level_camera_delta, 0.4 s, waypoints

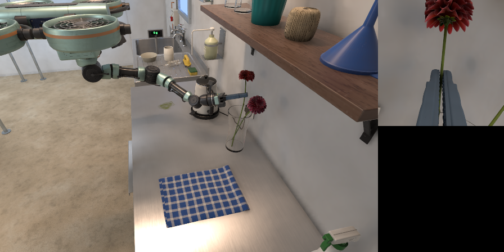R 257 505 889, 93 -29 -23, -31 -28 -91, 4. Camera 784, 0 61 79, 100 1 0

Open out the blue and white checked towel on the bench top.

R491503502500500500527
